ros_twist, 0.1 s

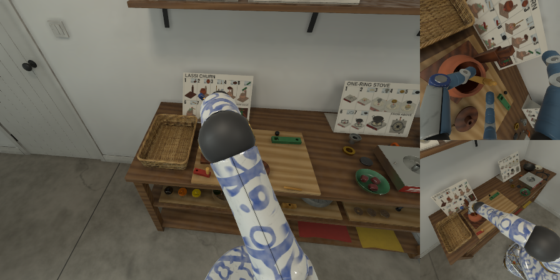R 733 177 276, 70 0 -71, 35 -87 34, 99, tips 0 -37 147, 84 49 137, -32 19 147. Base. Camera 21 159 825, 70 7 -71, 9 -100 0

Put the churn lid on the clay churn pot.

twist: {linear: {x: -0.009, y: -0.006, z: 0.068}, angular: {x: 0.00, y: 0.00, z: 0.00}}
gripper: {position: 0.103}
thumb: {thumb_x: 0.000, thumb_y: 0.000, thumb_z: 0.000}
index: {index_x: 0.021, index_y: 0.012, index_z: -0.014}
middle: {middle_x: 0.000, middle_y: 0.000, middle_z: 0.000}
cmd_vel: {linear: {x: 0.000, y: 0.000}, angular: {z: 0.00}}
